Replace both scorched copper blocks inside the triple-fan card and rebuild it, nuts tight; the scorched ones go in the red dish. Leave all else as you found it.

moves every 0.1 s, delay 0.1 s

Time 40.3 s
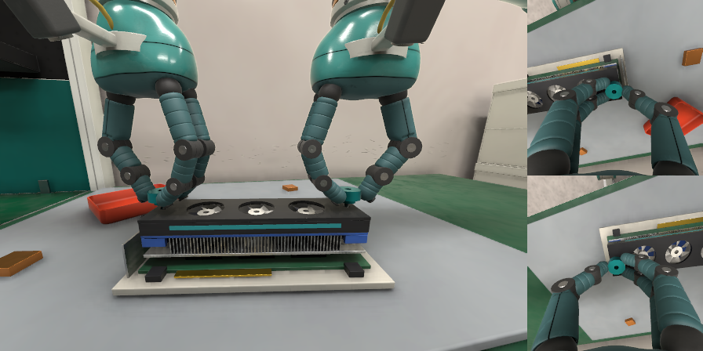C512 R522512296500600500400500506016t500483645i512516646m488516646e596464298 L474512296500600500402500522015t500517646i512485646m488485646e399454292

R500492500500501500500 L499493500500501500500
R501490500500510500500e499489499 L496491500501506500500
R502490500500521500500 L491491500500513500500
R504493500500534500500 L484498500500524500500
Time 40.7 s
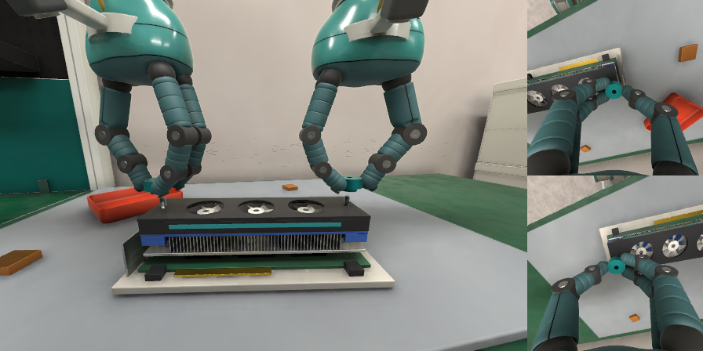C512 R522509297500600500401500516016t500483645i512516646m488516646e596461298 L473509296500600500404500529015t500517646i512485646m488485646e398452291

R505497501500545500500 L479507501500532500500
R506500501500550500500e507492495 L476514501500536501500
R506501501500551500500e508493495 L476515500500538501500
R506502501500552500500e507493495 L476516500500538500500
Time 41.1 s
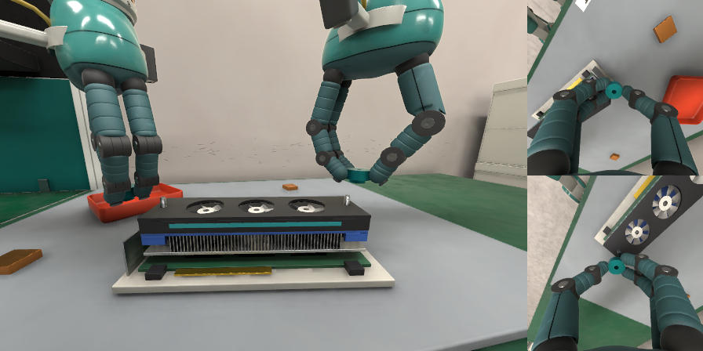C512 R524507297500600500433500574016t500483645i512516646m488516646e598458296 L463512296500600500429500570015t500517646i512485646m488485646e390455286

R506503501500552500500 L476517500500537500500
R506503501501552501500 L476519501501536501500
R506504501500552501500 L479523500500534501500
R507504502500552500500e506495495 L484522500500526501500t500492497i500506498m500505498
